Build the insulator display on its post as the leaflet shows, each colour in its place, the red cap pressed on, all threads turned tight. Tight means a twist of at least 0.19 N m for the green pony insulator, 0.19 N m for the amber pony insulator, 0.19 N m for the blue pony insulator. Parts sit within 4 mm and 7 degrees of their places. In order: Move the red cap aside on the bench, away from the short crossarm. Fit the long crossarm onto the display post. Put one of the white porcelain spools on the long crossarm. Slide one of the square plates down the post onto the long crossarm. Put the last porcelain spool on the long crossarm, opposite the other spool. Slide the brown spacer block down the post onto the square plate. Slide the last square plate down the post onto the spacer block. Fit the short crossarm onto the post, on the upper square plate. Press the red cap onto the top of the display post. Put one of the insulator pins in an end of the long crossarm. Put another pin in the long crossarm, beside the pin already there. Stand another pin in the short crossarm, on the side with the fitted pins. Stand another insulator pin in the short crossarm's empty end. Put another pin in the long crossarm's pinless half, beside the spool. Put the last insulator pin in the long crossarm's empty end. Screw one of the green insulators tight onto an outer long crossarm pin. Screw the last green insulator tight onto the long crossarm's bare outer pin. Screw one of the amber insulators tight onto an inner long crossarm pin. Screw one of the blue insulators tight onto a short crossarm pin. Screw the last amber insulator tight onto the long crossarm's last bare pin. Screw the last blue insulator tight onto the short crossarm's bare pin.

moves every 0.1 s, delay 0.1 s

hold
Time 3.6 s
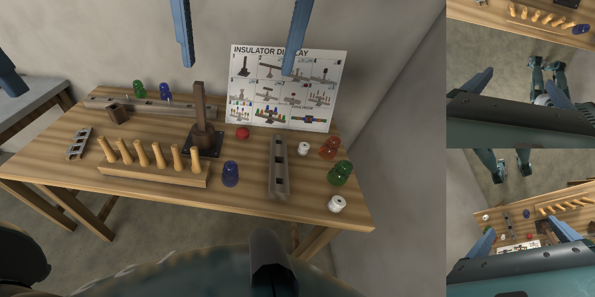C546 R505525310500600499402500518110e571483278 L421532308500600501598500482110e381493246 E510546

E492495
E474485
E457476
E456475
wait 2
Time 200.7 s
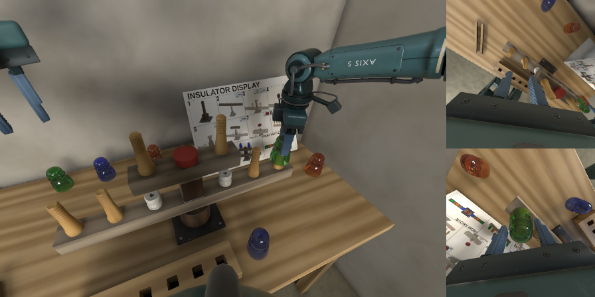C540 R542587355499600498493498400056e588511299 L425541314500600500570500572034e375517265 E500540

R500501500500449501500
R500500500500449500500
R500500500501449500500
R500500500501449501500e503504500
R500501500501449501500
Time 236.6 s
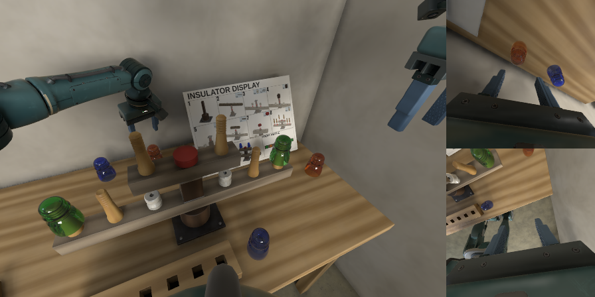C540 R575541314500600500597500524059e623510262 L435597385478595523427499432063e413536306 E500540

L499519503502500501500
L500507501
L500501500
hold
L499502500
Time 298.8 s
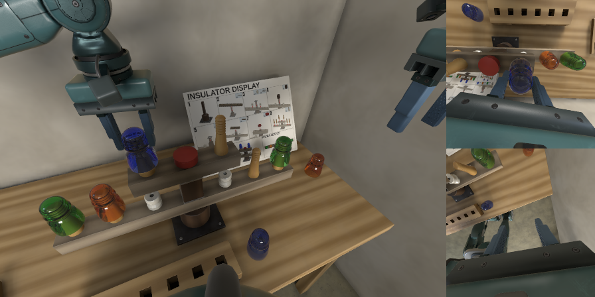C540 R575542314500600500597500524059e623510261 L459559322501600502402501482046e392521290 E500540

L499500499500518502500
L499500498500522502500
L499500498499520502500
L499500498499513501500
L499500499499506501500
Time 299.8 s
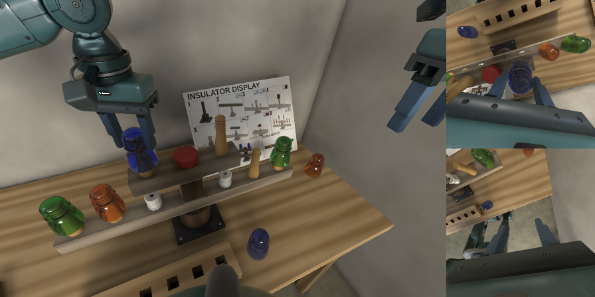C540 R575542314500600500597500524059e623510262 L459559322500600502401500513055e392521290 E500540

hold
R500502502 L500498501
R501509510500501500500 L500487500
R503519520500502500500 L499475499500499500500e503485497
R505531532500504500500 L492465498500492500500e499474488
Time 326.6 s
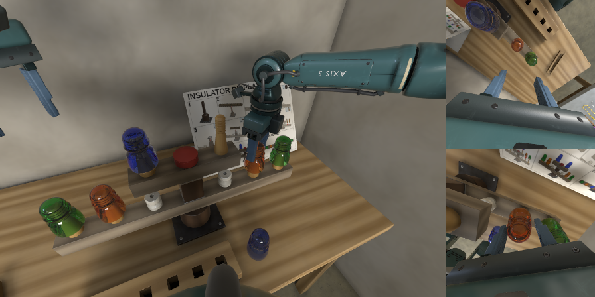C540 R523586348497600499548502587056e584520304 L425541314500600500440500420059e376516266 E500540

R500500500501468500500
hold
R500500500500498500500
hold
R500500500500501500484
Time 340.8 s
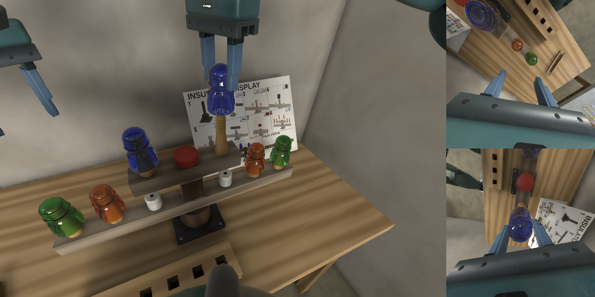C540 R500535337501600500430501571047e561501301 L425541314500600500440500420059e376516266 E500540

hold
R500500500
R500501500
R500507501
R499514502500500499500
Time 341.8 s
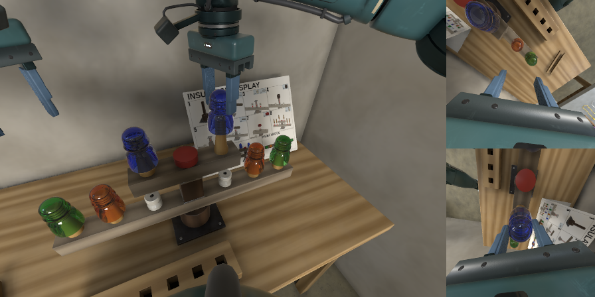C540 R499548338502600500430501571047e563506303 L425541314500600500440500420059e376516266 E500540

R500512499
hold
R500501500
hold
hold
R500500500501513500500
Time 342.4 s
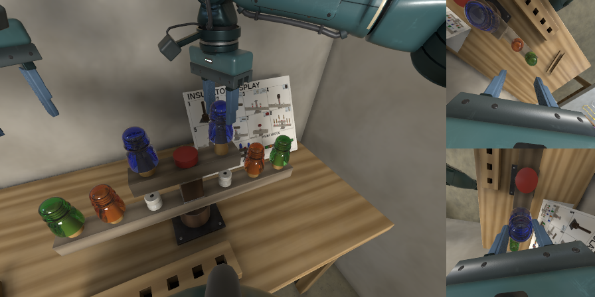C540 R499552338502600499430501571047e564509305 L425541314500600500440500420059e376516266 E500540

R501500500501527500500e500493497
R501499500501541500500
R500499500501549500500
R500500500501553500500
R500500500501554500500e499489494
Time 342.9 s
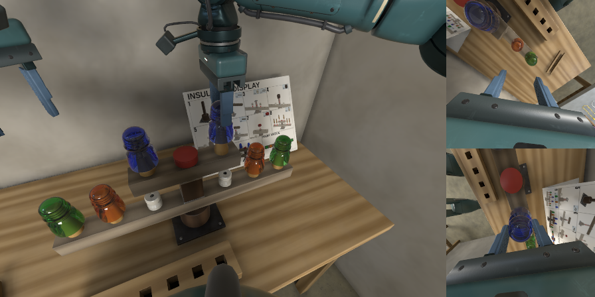C540 R500552338502600500475501597047e564506303 L425541314500600500440500420059e376516266 E500540

R500500500501554500500
R500499500502555500500
R500499501502555501500
R500500501502554501500
R501500501501554500500e496488493
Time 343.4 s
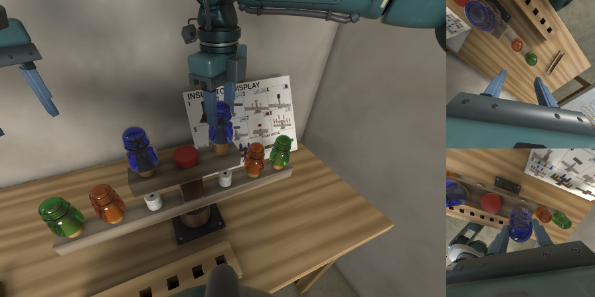C540 R499552338501600500565499576047e564501301 L425541314500600500440500420059e376516266 E500540

R501499500501554500500
R501499500501555499500
R501499500501555499500
R501500501502554499500
R501499501502554499500e492486491
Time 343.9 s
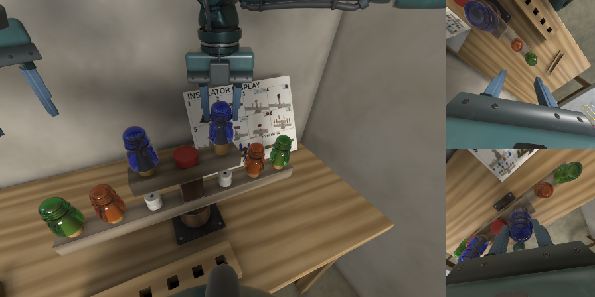C540 R499553338501600499599499489047e562496298 L425541314500600500440500420059e376516266 E500540

R501499500501555500500
R501499500501555500500
R501500500501554500500
R501499500501554500500e488487489
R500499500501554500500
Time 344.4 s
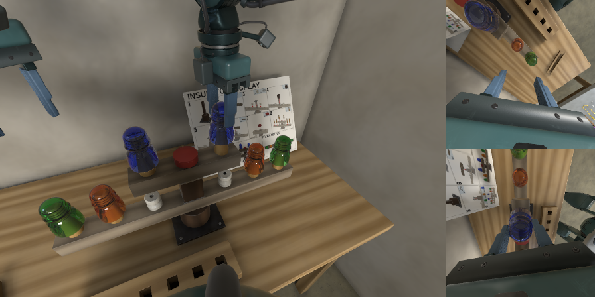C540 R500553338502600500547500412047e559490293 L425541314500600500440500420059e376516266 E500540

R500499501501551500500
R500499501501533500500
R501499501501513500500
hold
hold
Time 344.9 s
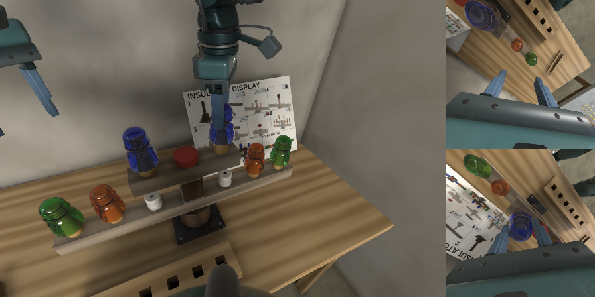C540 R499553338502600500481500402047e554486289 L425541314500600500440500420059e376516266 E500540

R500500500500494500510
R500500500500485500509
R500500500500468500500
R500500500499454499500
R500501499499447499500
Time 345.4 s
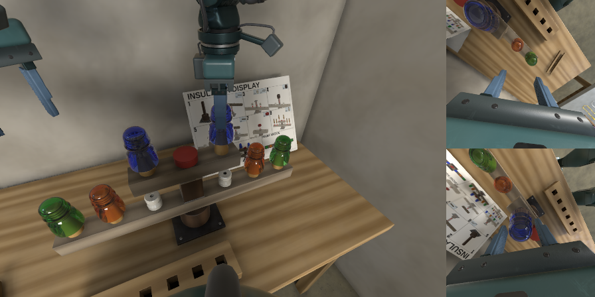C540 R500553338501600500504500400057e556487291 L425541314500600500440500420059e376516266 E500540

R499501500499446500500
R500500499499445500500
R500500500499445500500e506509507
R500500500499445500500
R499500500500445500500
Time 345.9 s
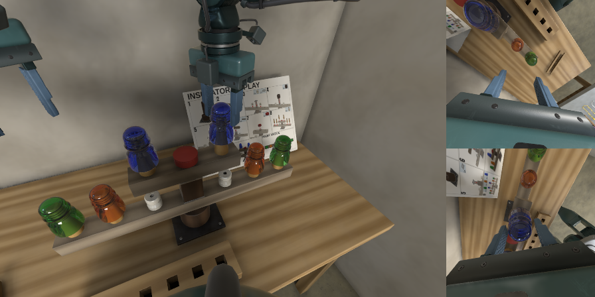C540 R500553338501600500584499446056e560493296 L425541314500600500440500420059e376516266 E500540

R500500500500446500500
R500500500500446499500
R500500499499445499500
R499500500499445500500
R500500500499446500500
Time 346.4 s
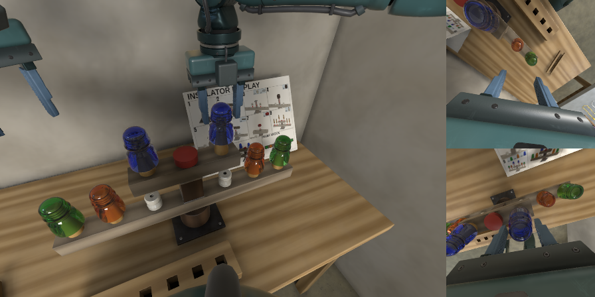C540 R500553338502600500592498540056e563499300 L425541314500600500440500420059e376516266 E500540

R500501500499446500500e502508504
R500501500499445500500
R500500500500445500500
R500500500500445499500
R500500500499445499500
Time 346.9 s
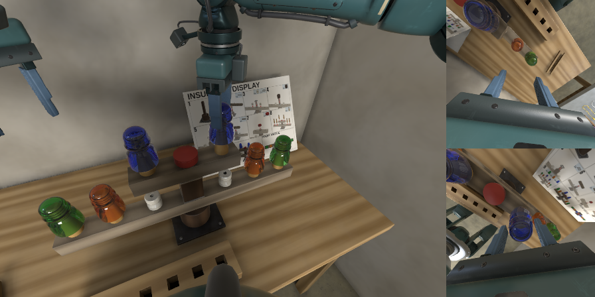C540 R500553338501600500519500598056e565504302 L425541314500600500440500420059e376516266 E500540

R499500500499445500500
R499500500499446500500
R500500500500445500500e501506503
R500500499500445499500
R500500499499445499500
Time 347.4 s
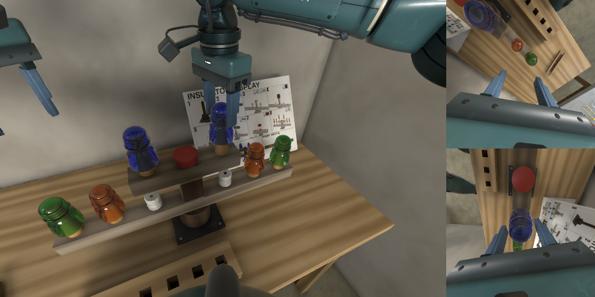C540 R499553338501600500429501570056e565509305 L425541314500600500440500420059e376516266 E500540

R500500500499445500500
R500500501499446500500
R500500500499446500500
R500500500499445499500
R500500500500448499500e500503501
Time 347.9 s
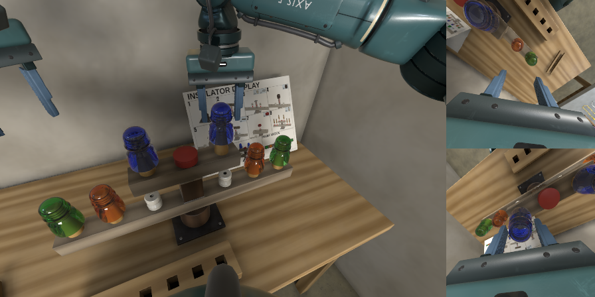C540 R500553338501600500402501481056e565513306 L425541314500600500440500420059e376516266 E500540

R500500500500467500500
R500500499500487500500
hold
hold
R500500500500505500484
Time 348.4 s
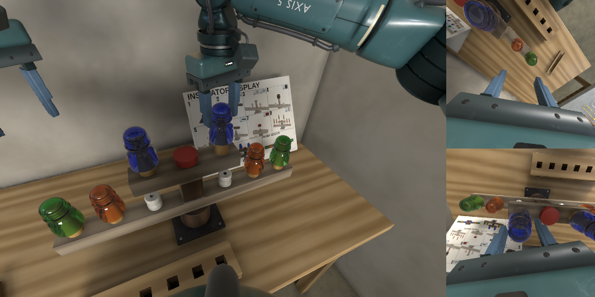C540 R500553338502600500423501436056e565515307 L425541314500600500440500420059e376516266 E500540

R500500500500512500500
R500500501500528500500
R500500500501544500500
R500500500501553500500
R500500500501555500500
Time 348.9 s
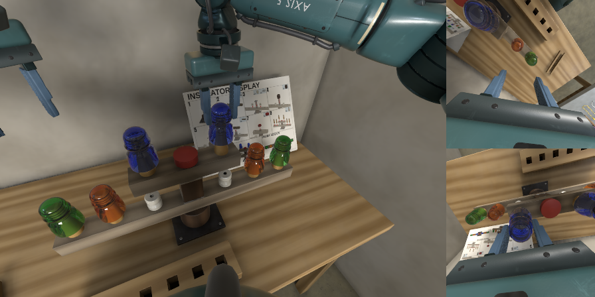C540 R500553338502600500405502469046e565514307 L425541314500600500440500420059e376516266 E500540

R500500500501555500490e501491496
R500500500501555500500
R501500500501555500500
R501500500501555500500
R501500500501555500500
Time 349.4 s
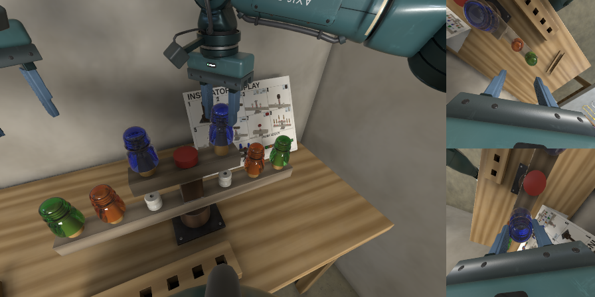C540 R499554338502600500421501561046e565510305 L425541314500600500440500420059e376516266 E500540

R500501500500555500500e499490495
R500501501501555500500
R500501500501555500500
R501500500501555500500
R501500500501555500500
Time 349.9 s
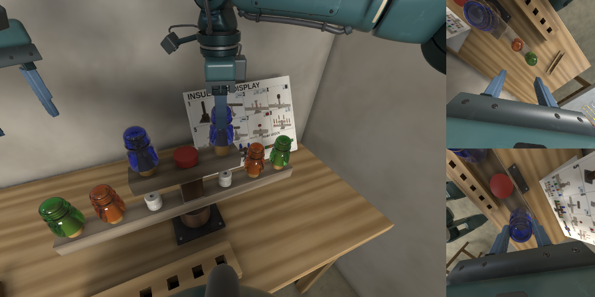C540 R500554338502600499507501600045e564505303 L425541314500600500440500420059e376516266 E500540

R501501500501555500500e498487493
R500501500502555500500
R500501500502555499500
R501501501501555499500
R501501501501555500500
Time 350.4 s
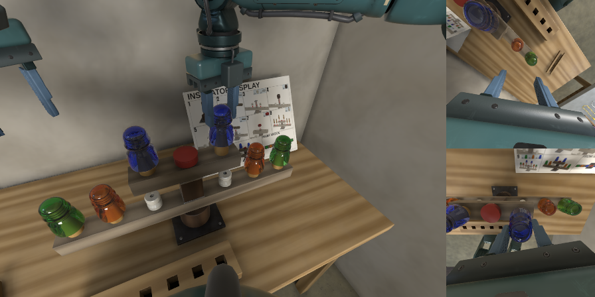C540 R499554338501600499587499550045e563500300 L425541314500600500440500420059e376516266 E500540

R501501501501555500500
R501501500501555499500
R501501500501555499500e492486491
R501501500501555499500
R501501500501555499500
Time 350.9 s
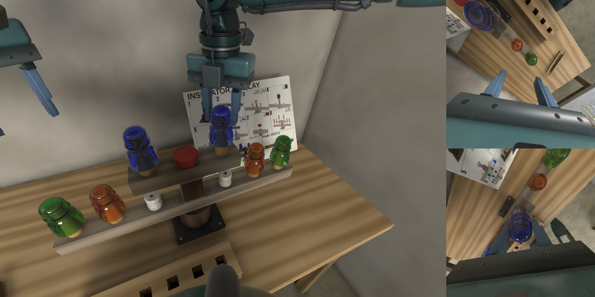C540 R500554338500600499590499456045e562494297 L425541314500600500440500420059e376516266 E500540

R501501501501555499500
R501501501501555499500
R500500500501555499500
R500500500500551500500
R500500501500533500500
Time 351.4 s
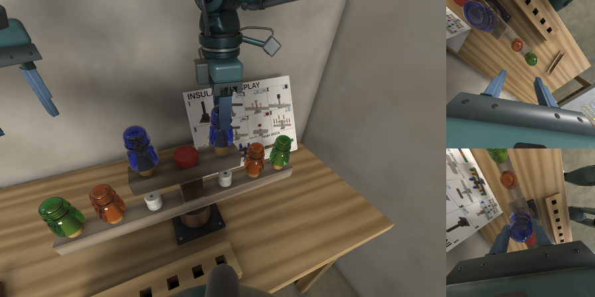C540 R500554338501600500513500401045e557488292 L425541314500600500440500420059e376516266 E500540

hold
hold
R500500500
R500500500501499500511
R500500500500494500500
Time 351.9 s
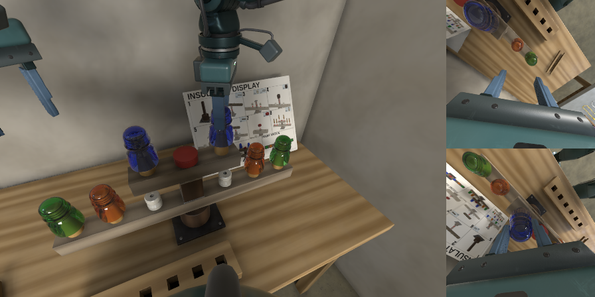C540 R500554338501600499484500401045e556487291 L425541314500600500440500420059e376516266 E500540

R500500500500485500500
R500500500499469499500e504504504
R500500500499455499500
R500500500499447500500
R500501500499446500500
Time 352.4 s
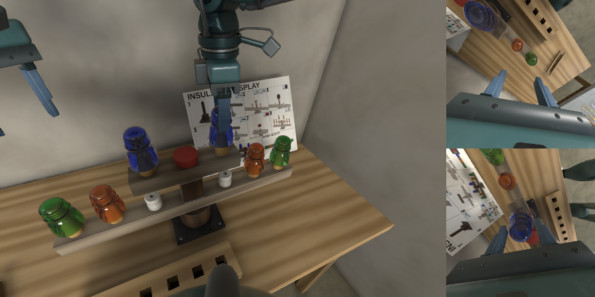C540 R500554338502600500525499403056e557489293 L425541314500600500440500420059e376516266 E500540

R500500499500445500500
R499500499500445500500
R500500500499445500500
R500501500499446499500
R500500500499446499500e503509505
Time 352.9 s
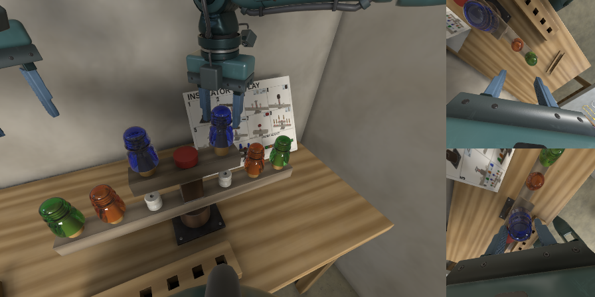C540 R500555338501600500594499466056e562496298 L425541314500600500440500420059e376516266 E500540

R500500500500445500500
R500500500499445500500
R500500500499446500500
R500500500499446500500
R500500500500445500500
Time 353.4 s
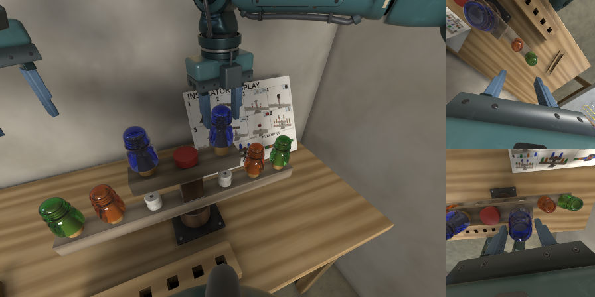C540 R500554338502600500581499559056e564501301 L425541314500600500440500420059e376516266 E500540

R500500500500445500500e501508504
R499500500499445499500
R499500500499446499500
R500501500499446500500
R500501500499445500500
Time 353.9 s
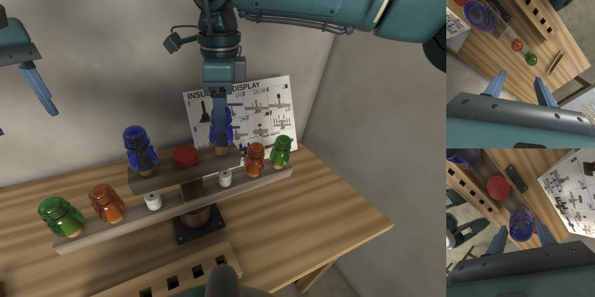C540 R500554338502600500497500600056e565506303 L425541314500600500440500420059e376516266 E500540

R500500500499445500500
R499500500500445500500e501504502
R500500500500446500500
R501499499500446499500
R500500500499445499500
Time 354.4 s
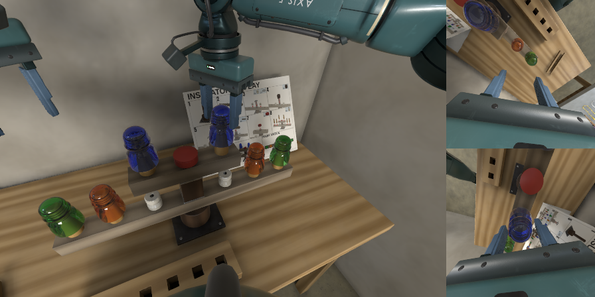C540 R500554338501600500415501553056e565510305 L425541314500600500440500420059e376516266 E500540

R500500500499445500500
R500501500499445500500
R500500500499445500500
R500500500500449499500
R500500500500467499500
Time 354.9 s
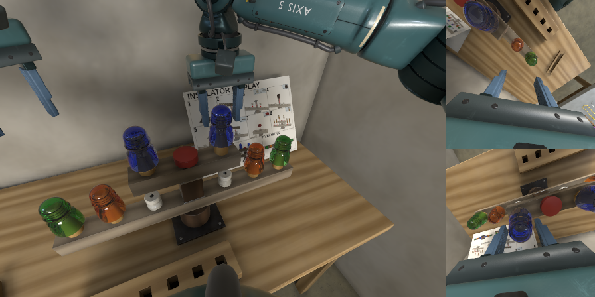C540 R500554338501600500409501460056e565515307 L425541314500600500440500420059e376516266 E500540

R500500500500487500500
hold
R500500500
R500500500500501500484
R500500500500505500500
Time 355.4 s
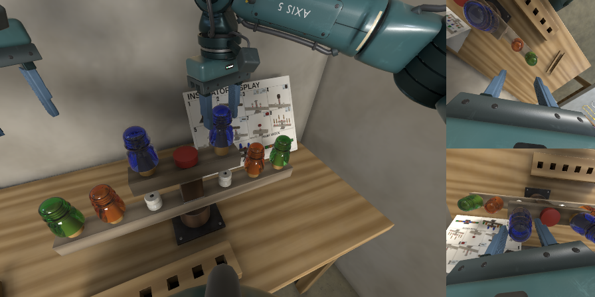C540 R500554338501600500424501435056e565516307 L425541314500600500440500420059e376516266 E500540

R500500500500511500500
R500501500500528500500
R500501500500545500500e500492497
R500501500501553500491
R500501500501555500500
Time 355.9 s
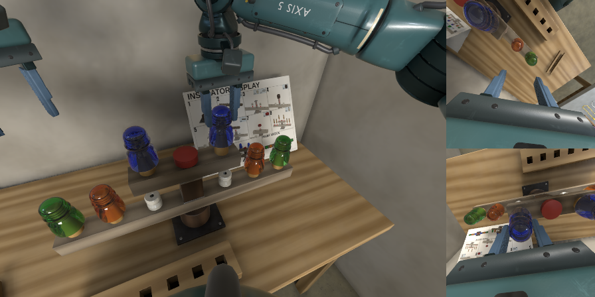C540 R500554338501600500406501467046e565514307 L425541314500600500440500420059e376516266 E500540

R500501500501555500500
R500501500500555500500
R500501500500555500500
R500501500501555500500e500490496
R500501500501555500500
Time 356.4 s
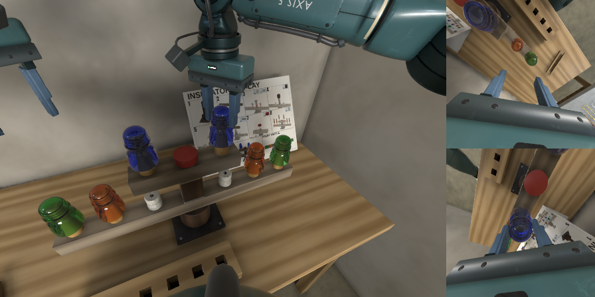C540 R500555338502600500420502560046e565511305 L425541314500600500440500420059e376516266 E500540

R500501500501555500500
R500501500501555501500
R500501500501555500500
R500501501501555500500e499488494
R500501501501555500500
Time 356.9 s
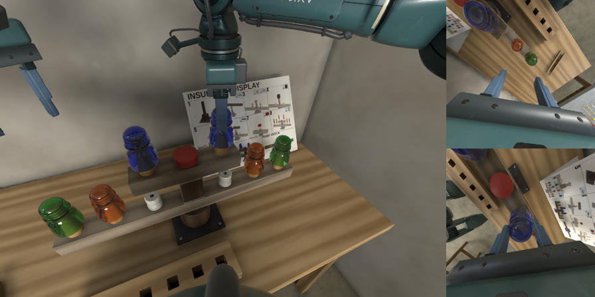C540 R500555338501600499505501600046e565507304 L425541314500600500440500420059e376516266 E500540

R500501500502555500500
R501501500502555499500
R501501500501555499500
R501501500501555499500
R501501501501555499500e494487492
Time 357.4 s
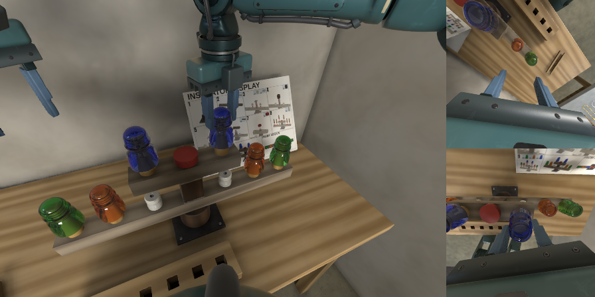C540 R500555338501600500586500551046e564501301 L425541314500600500440500420059e376516266 E500540

R501501500501555499500
R501501500500556500500
R501501500500555500500
R500501500500555500500
R500501500501555499500
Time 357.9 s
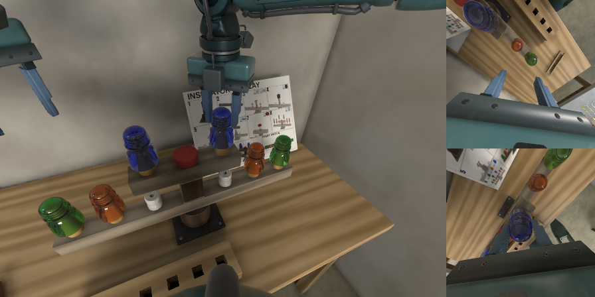C540 R500555338501600500590499457046e562495297 L425541314500600500440500420059e376516266 E500540

R500501501501555500500e490486490
R500501501501555500500
R500501501501555500500
R500500501501551500500
R500500501502533500500
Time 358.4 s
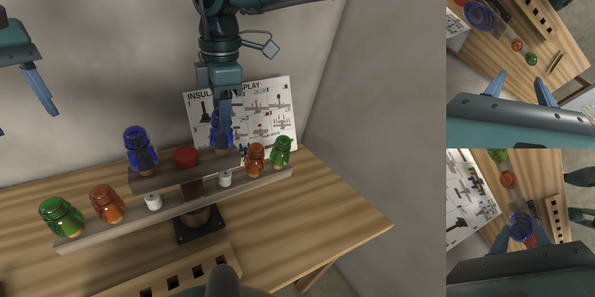C540 R500556338502600499514499401046e557489293 L425541314500600500440500420059e376516266 E500540

R500500501502514500500
hold
hold
R501500501500493500510
R501500501500484500500
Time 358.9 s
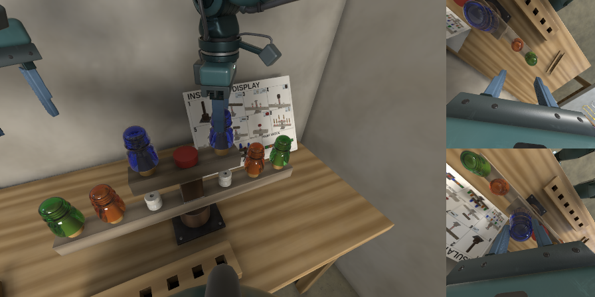C540 R499556338501600500484500401046e556487291 L425541314500600500440500420059e376516266 E500540

R500500500500469499500
R499500499500455499500
R499501500499448500500
R500501500499446500500
R500500500500446500500
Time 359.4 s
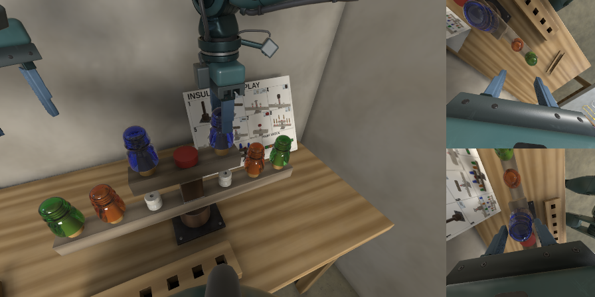C540 R500556338502600500543499410056e559491295 L425541314500600500440500420059e376516266 E500540

R500500500500446500500
R500500500499446499500e504510507
R500500500499446499500
R499500499499446500500
R500500500499446500500
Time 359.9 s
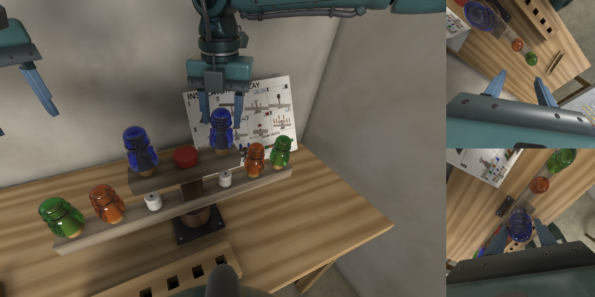C540 R500556338502600500599498484056e562497299 L425541314500600500440500420059e376516266 E500540

R500500500499446500500
R500500500499447500500
R500500500500447500500e502507504
R500500500500446500500
R499500500499446500500
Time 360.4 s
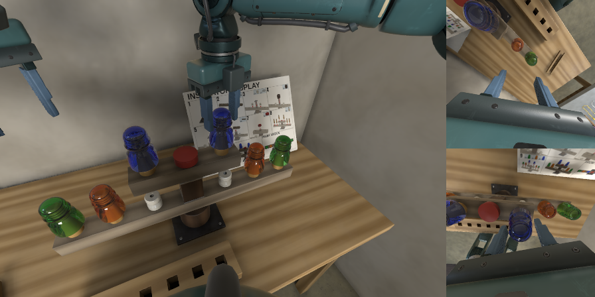C540 R500556338502600500570499571056e564503302 L425541314500600500440500420059e376516266 E500540

R499501500499446500500
R500501500499446499500
R500500500500446499500
R500500500500446500500
R500500500499446500500e501507503
